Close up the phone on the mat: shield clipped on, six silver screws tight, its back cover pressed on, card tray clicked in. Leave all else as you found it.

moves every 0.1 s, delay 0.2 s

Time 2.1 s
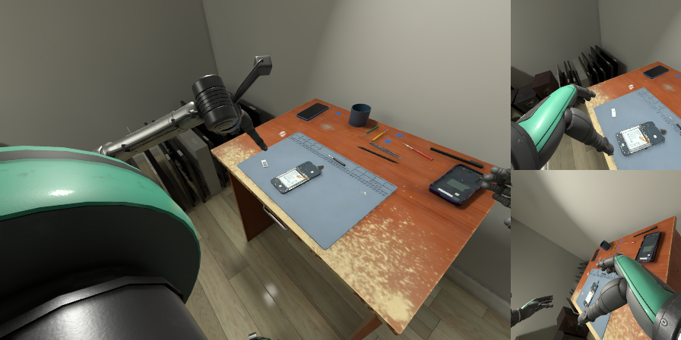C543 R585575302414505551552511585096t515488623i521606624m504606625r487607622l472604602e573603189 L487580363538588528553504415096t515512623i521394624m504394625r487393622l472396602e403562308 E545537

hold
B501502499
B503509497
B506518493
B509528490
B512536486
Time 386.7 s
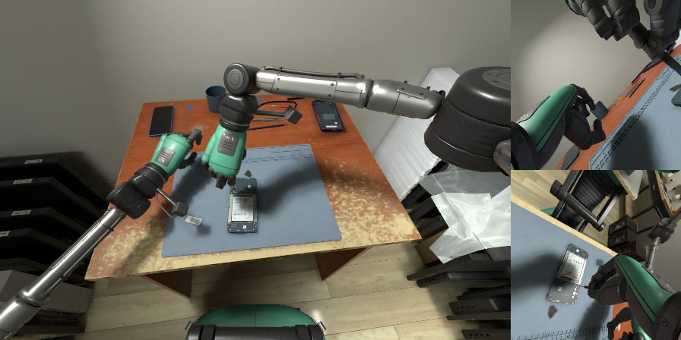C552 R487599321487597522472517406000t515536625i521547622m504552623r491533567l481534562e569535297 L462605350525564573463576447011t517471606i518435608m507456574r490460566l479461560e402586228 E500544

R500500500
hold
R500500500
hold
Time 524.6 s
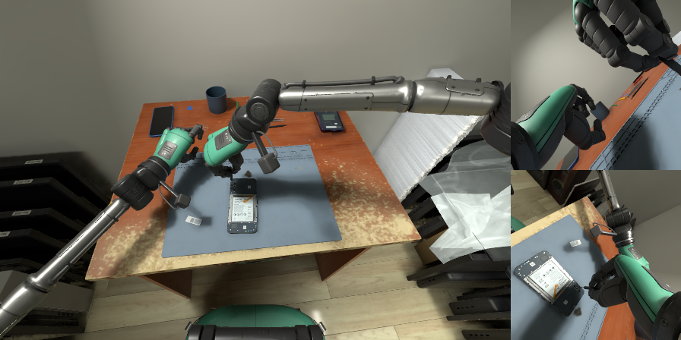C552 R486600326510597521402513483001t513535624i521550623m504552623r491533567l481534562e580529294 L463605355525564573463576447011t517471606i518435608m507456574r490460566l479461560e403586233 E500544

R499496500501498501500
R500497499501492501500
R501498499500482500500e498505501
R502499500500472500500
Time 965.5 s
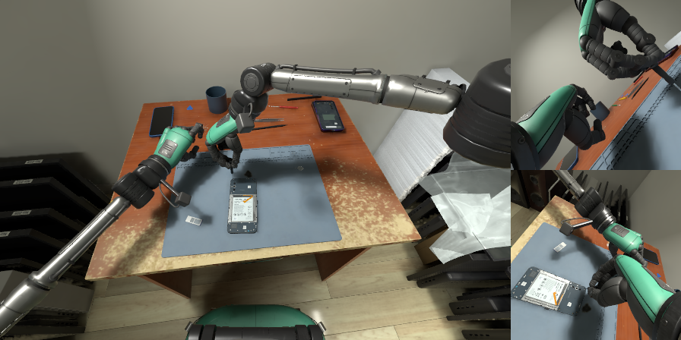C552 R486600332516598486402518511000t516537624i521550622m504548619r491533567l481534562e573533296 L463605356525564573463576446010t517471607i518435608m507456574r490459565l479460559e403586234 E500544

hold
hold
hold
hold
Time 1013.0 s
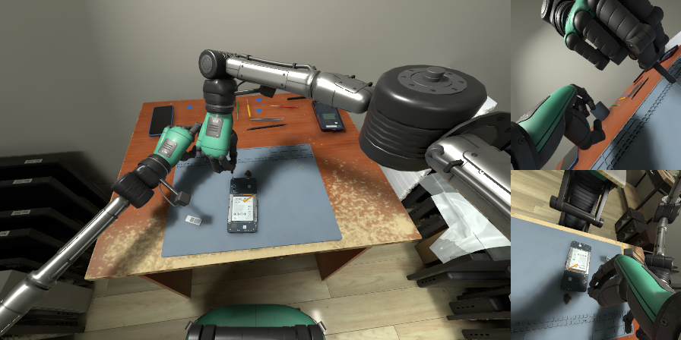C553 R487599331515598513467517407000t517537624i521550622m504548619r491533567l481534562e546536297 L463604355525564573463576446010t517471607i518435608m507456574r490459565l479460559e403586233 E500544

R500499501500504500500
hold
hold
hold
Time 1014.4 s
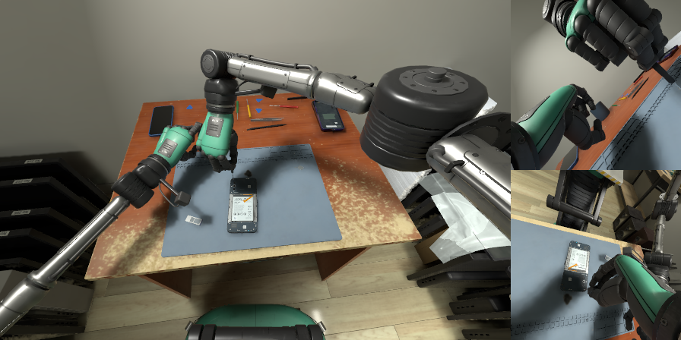C553 R487599332516598513464517408000t517537624i521550622m504548619r491533567l481534562e547536297 L463604355525564573463576446010t517471607i518435608m507456574r490459565l479460559e403586234 E500544

R500501499500508500500
R500501500500511500500
R500501500500514500500
R500501500500515500500
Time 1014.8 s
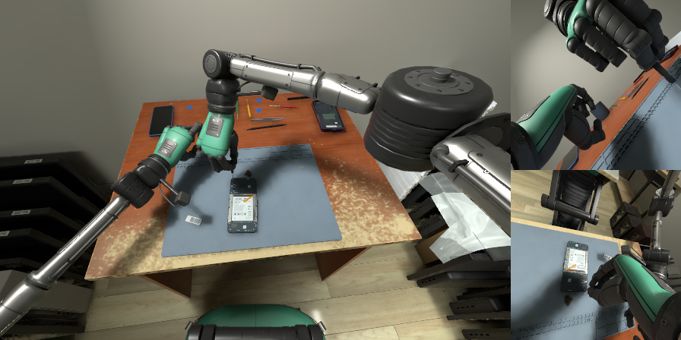C552 R487599331517598511456518412000t517537624i521550622m504548619r491533567l481534562e549536298 L463604355525564573463576446010t517471607i518435608m507456574r490459565l479460559e403586234 E500544

R499501500500516500500
R500501500499516500500e511498500
R500501500499516500500
R500500500500516500500
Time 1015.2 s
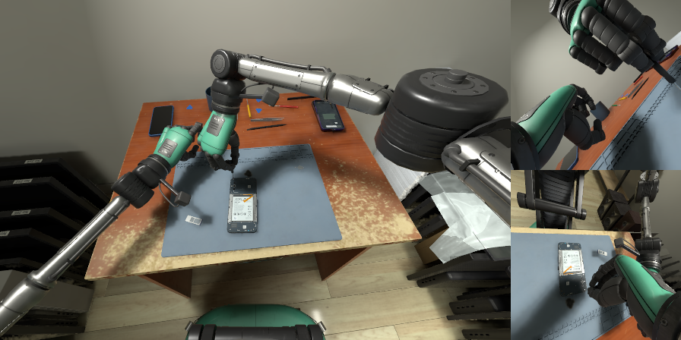C553 R487599331519598507436517425000t517537624i521550622m504548619r491533567l481534562e553536298 L463604355525564573463576446010t517471607i518435608m507456574r490459565l479460559e403585234 E500544

R499501500500516500500
R500501501500516500500
R500501501500516500500
R500500500500516500500
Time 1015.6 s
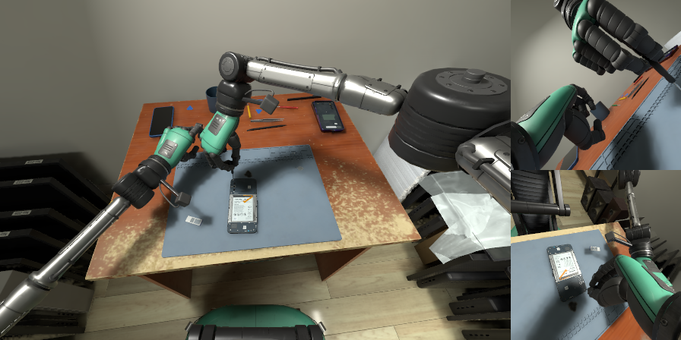C552 R487600331520598503423518439000t517537624i521550622m504548619r491533567l481534562e558537298 L463605356525564573463576446010t517471607i518435608m507456574r490459565l479460559e403586234 E500544

R499500500500515500500
R500501500500513500500
R500501500500510500500e507497500
R500500500500506500500
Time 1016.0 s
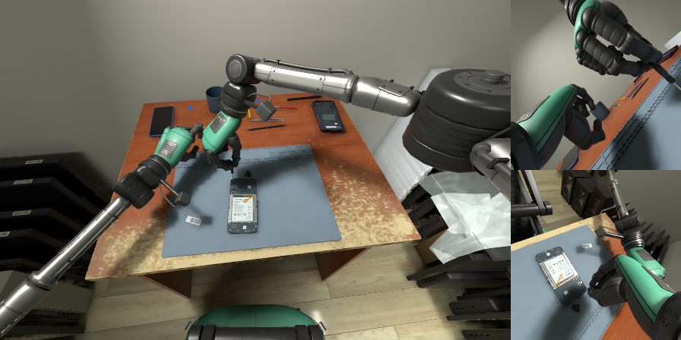C552 R487600331520598498411518458000t517537624i521550622m504548619r491533567l481534562e563537298 L463605356525564573463576446010t517471607i518435608m507456574r490459565l479460559e403586234 E500544

hold
hold
R500501500500504500500
R500501501500509500500
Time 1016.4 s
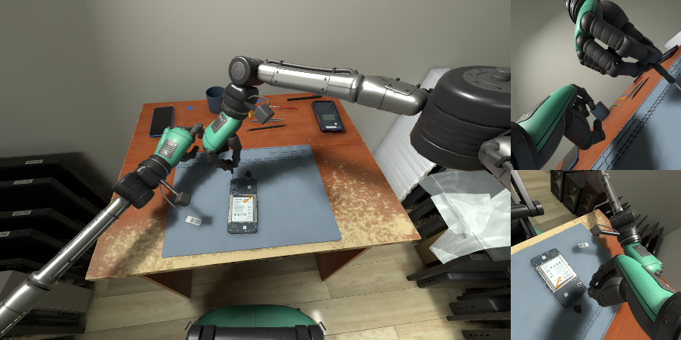C552 R486600331520598498410518461000t517537624i521550622m504548619r491533567l481534562e564536298 L463605356525564573463576446010t517471607i518435608m507456574r490459565l479460559e403586234 E500544

R500500501500514500500
R500500501500516500500
R500501500500518500500
R500501501500518500500e512494499
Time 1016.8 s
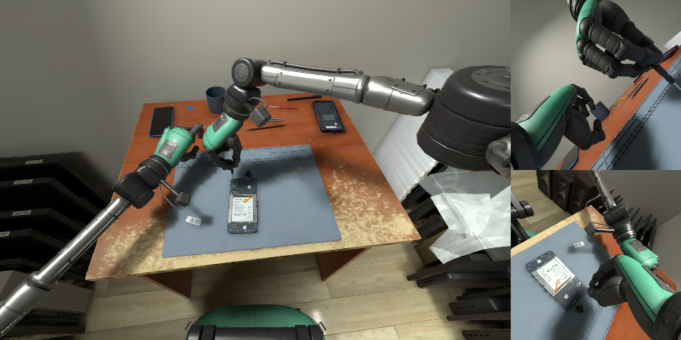C552 R486600331520598494405518476000t517537624i521550622m504548619r491533567l481534562e567535297 L463605356525564573463576446010t517471607i518435608m507456574r490459565l479460559e403586234 E500544

R500500501500518500500
R500500501499519500500
R500500500500519500500
R500501501500518500500
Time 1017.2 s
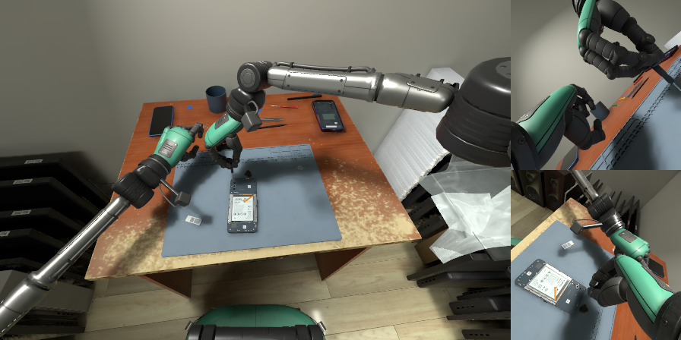C552 R486599331517598488402518505000t517537624i521550622m504548619r491533567l481534562e571533297 L463605356525564573463576446010t517471607i518435608m507456574r490459565l479460559e403586234 E500544

R500501500500518500500
R500500501500518500500e506490499
R500500501500518500500
R500501501500518500500
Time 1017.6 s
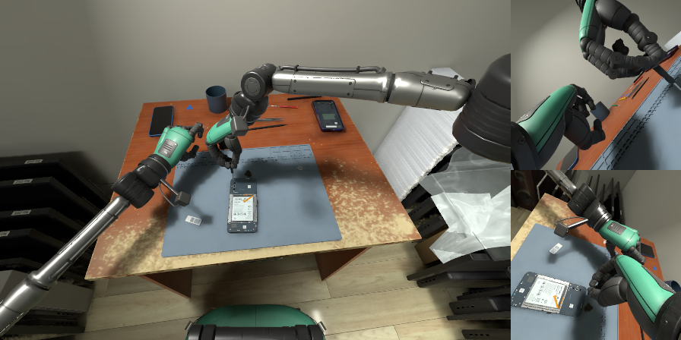C552 R486599331514598485405518526000t517537624i521550622m504548619r491533567l481534562e575530296 L463605355525564573463576446010t517471607i518435608m507456574r490459565l479460559e403586234 E500544

R500501500500518500500
R501500500500519500500
R501500501500519500500
R501501501500518500500e499489500
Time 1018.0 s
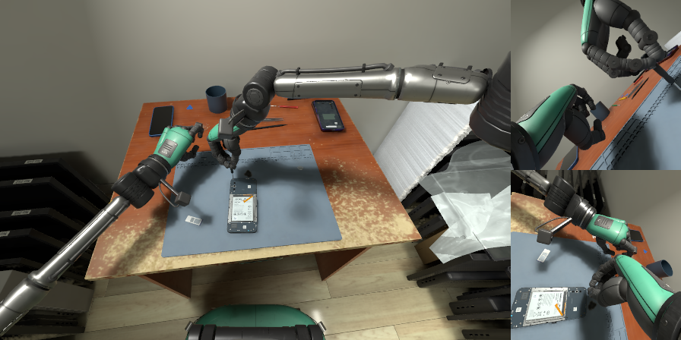C552 R486599331510598482415518550000t517537624i521550622m504548619r491533567l481534562e576526296 L463605355525564573463576446010t517471607i518435608m507456574r490459565l479460559e403586234 E500544

R500501501500518500500
R500500500500518500500
R500500500500516500500
R500500501500512500500
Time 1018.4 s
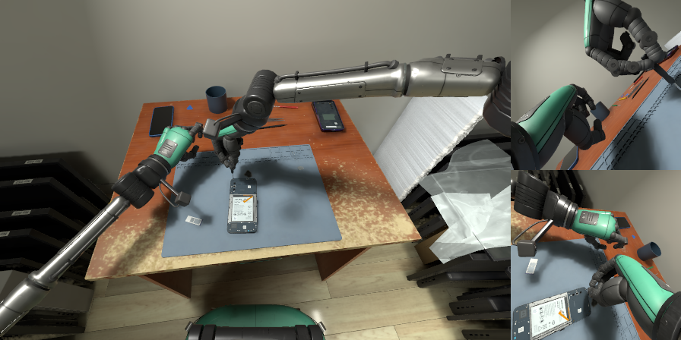C552 R486600332505598480430518569000t517537624i521550622m504548619r491533567l481534562e576523296 L463605355525564573463576446010t517471607i518435608m507456574r490459565l479460559e403586234 E500544

R500500500500507499500
hold
R500500499500500500500
hold
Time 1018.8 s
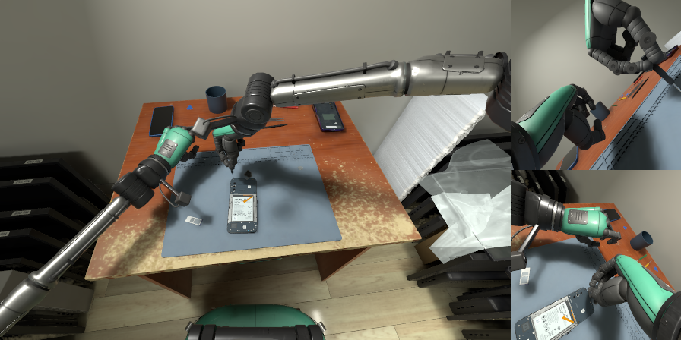C552 R486600332503598479439518577000t517537624i521550622m504548619r491533567l481534562e576522296 L463605355525564573463576446010t517471607i518435608m507456574r490459565l479460559e403586234 E500544

hold
R501499500500501501500
R501497500
R501497500500498501500
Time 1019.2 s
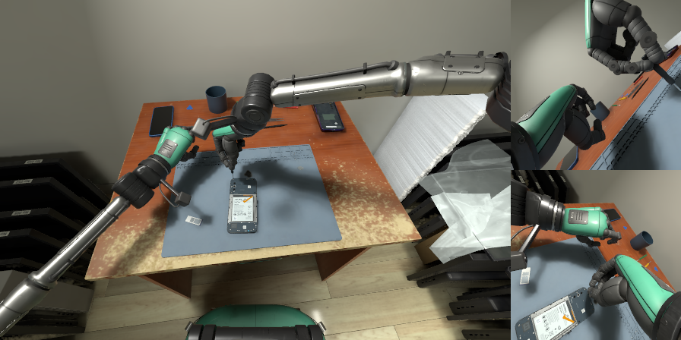C552 R486600332503598479439518577000t517537624i521550622m504548619r491533567l481534562e576522296 L463605355525564573463576446010t517471607i518435608m507456574r490459565l479460559e403586234 E500544

R500497500500492500500
R500498500500482500500
R499498499500473500500
R499500499500463500500
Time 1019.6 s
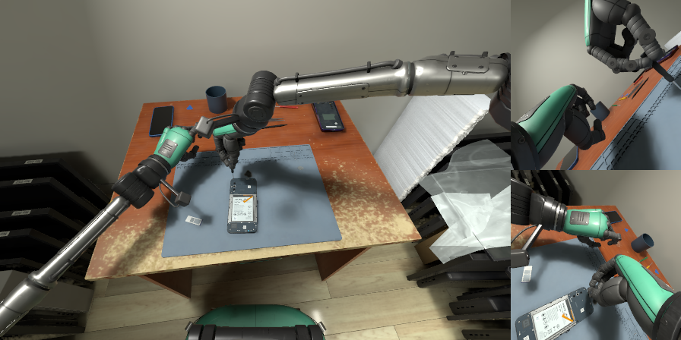C552 R486599332505598480431518570000t517537624i521550622m504548619r491533567l481534562e577523295 L463605355525564573463576446010t517471607i518435608m507456574r490459565l479460559e403586234 E500544

R499500498500456500500e492519502
R499500498500450500500
R500499498500447501500
R500500498500446501500e470517505
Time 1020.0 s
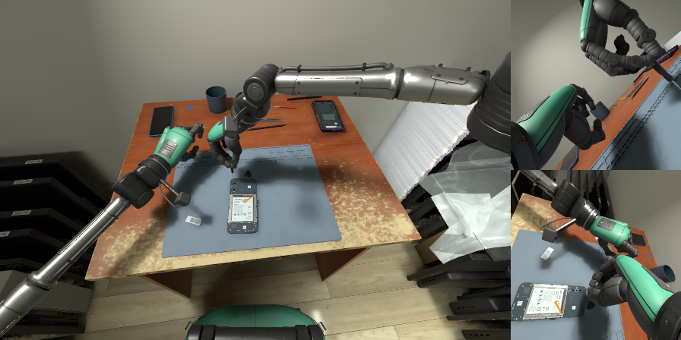C552 R486599332515598485404518521000t517537624i521550622m504548619r491533567l481534562e574530296 L463605356525564573463576446010t517471607i518435608m507456574r490459565l479460559e403586234 E500544

R500500498500446501500
R500500498501446500500
R501501498501446500500e457503501
R502500498501446500500
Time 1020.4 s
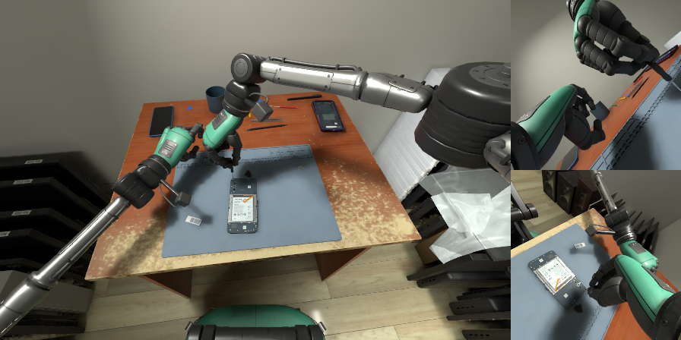C552 R487599331520598499415517450000t517537624i521550622m504548619r491533567l481534562e561536298 L463605355525564573463576446010t517471607i518435608m507456574r490459565l479460559e403586234 E500544

R502499499500447500500
R502500499500453500500
R502500500500462500500
R502501500501478500500
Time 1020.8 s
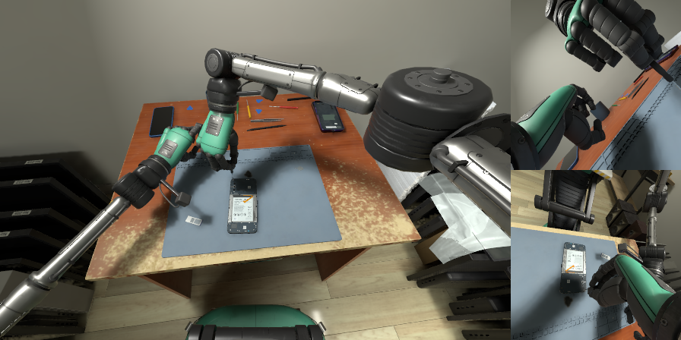C552 R487599332515598512468516407000t517537624i521550622m504548619r491533567l481534562e545536297 L463605356525564573463576446010t517471607i518435608m507456574r490459565l479460559e403586234 E500544

R501500500501493499500e495496500
R501501500501503499500
R500501501500507499500
hold
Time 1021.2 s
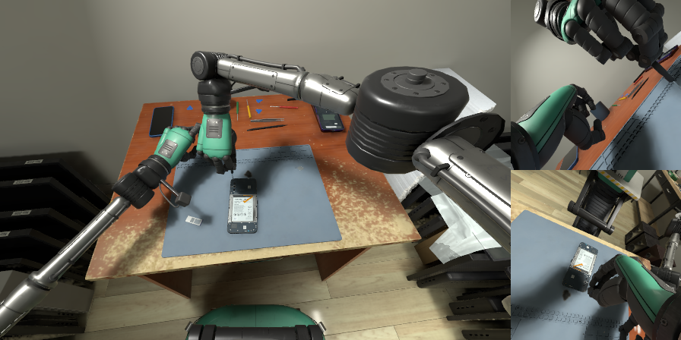C552 R487599332514598515485517403000t517537624i521550622m504548619r491533567l481534562e542535297 L463605355525564573463576446010t517471607i518435608m507456574r490459565l479460559e403586234 E500544

hold
hold
R500500500500502501500
R501500500500504501500
hold
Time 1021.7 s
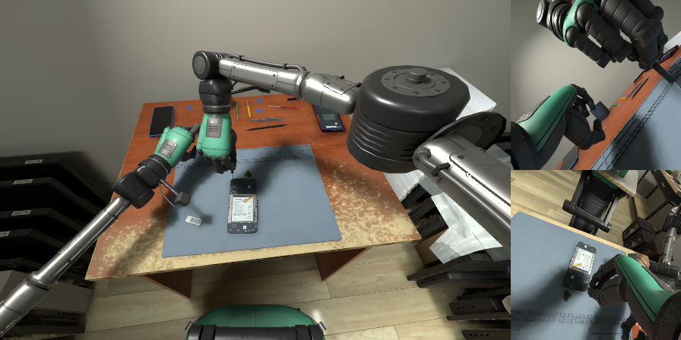C552 R487599332514598514480517403000t517537624i521550622m504548619r491533567l481534562e542535297 L463605355525564573463576446010t517471607i518435608m507456574r490459565l479460559e403586234 E500544

hold
hold
R500500500500502500500
R500500500500504500500
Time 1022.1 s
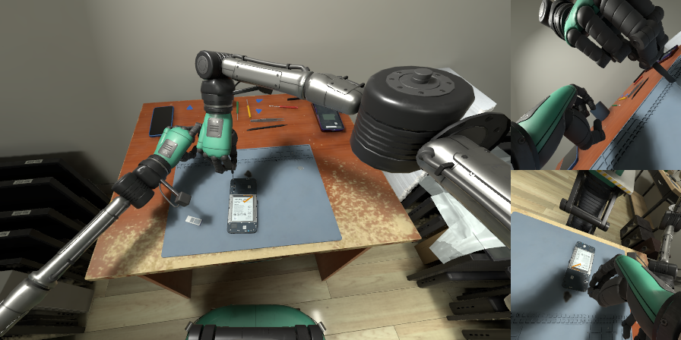C552 R487599332514598514477517404000t517537624i521550622m504548619r491533567l481534562e543536297 L463605355525564573463576446010t517471607i518435608m507456574r490459565l479460559e403586234 E500544

hold
hold
R500499500500502500500
R500499500500504499500
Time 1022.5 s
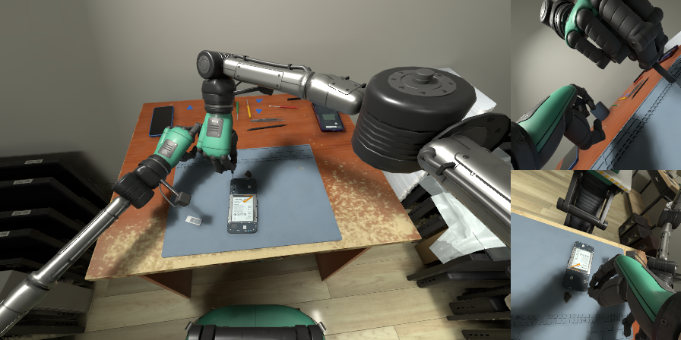C552 R488599332515598513474517405000t517537624i521550622m504548619r491533567l481534562e544536297 L463605355525564573463576446010t517471607i518435608m507456574r490459565l479460559e403586234 E500544

hold
hold
hold
R500500500500502500500
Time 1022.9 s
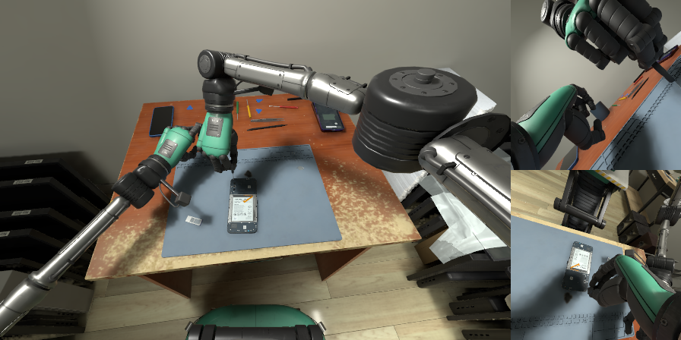C552 R488599332516598512471517406000t517537624i521550622m504548619r491533567l481534562e544536297 L463605355525564573463576446010t517471607i518435608m507456574r490459565l479460559e403586234 E500544

R500500500500504500500
hold
hold
hold
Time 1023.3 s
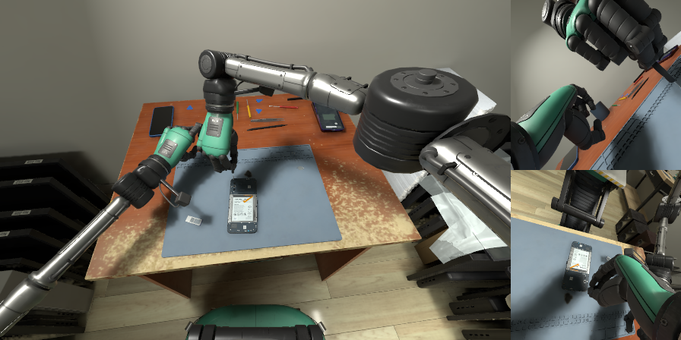C552 R488599332516598512467517407000t517537624i521550622m504548619r491533567l481534562e545536297 L463605355525564573463576446010t517471607i518435608m507456574r490459565l479460559e403586234 E500544

R499500499500502500500
R499500499500504500500
hold
hold
hold
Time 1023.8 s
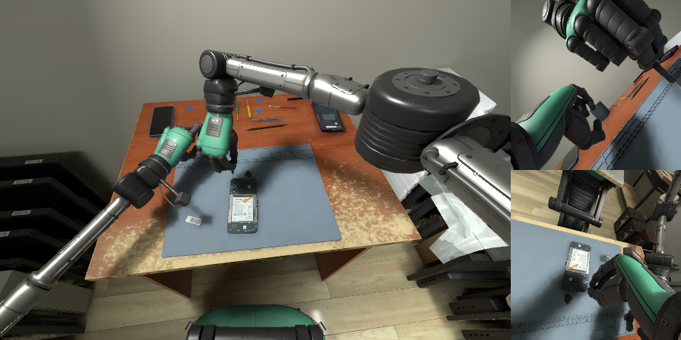C552 R487599332517598511464517408000t517537624i521550622m504548619r491533567l481534562e545536297 L463605355525564573463576446010t517471607i518435608m507456574r490459565l479460559e403586234 E500544

hold
hold
R500499500500502500500
R500499500500504500500
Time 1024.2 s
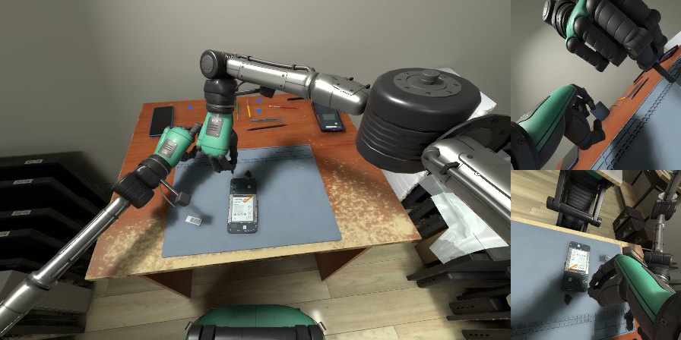C552 R487599332517598511464517408000t517537624i521550622m504548619r491533567l481534562e545536297 L463605355525564573463576446010t517471607i518435608m507456574r490459565l479460559e403586234 E500544

hold
hold
R500500500500502500500
R500500500500504500500
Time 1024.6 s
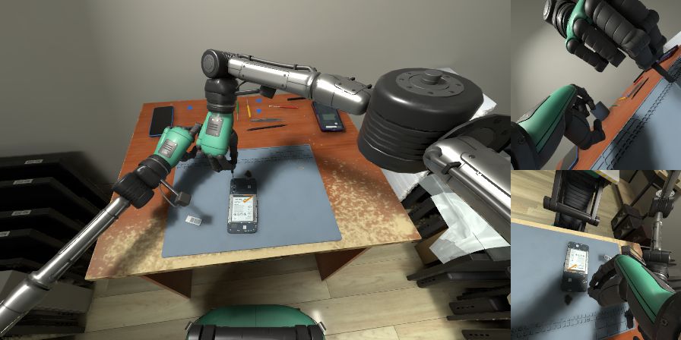C552 R487599332517598511461517410000t517537624i521550622m504548619r491533567l481534562e546536297 L463605355525564573463576446010t517471607i518435608m507456574r490459565l479460559e403586234 E500544

hold
hold
R500500500501502500500
R500500500501504500500
